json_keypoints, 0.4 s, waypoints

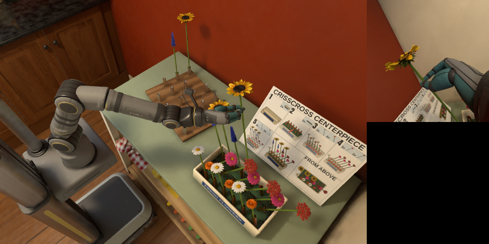R 505 -449 401, 97 -25 -7, -21 -91 34, 0, tips 13 33 104, 13 48 105, 6 37 58. Base. Camera 44 -695 1017, 39 43 -81, 74 -68 -1
{"arm": {"points": [389.4, -419.5, 409.3, 507.4, -440.3, 397.6, 503.2, -458.6, 404.5], "thumb": [13.2, 33.2, 104.4], "index": [13.4, 48.4, 105.0], "middle": [5.7, 37.0, 57.6]}, "base": [0.0, 0.0, 0.000]}

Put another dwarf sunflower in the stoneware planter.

{"arm": {"points": [389.3, -457.5, 326.9, 508.1, -472.9, 314.9, 504.8, -491.3, 322.0], "thumb": [13.1, 36.7, 103.5], "index": [13.6, 45.2, 104.1], "middle": [5.7, 36.9, 58.2]}, "base": [0.0, 0.2, 0.000]}
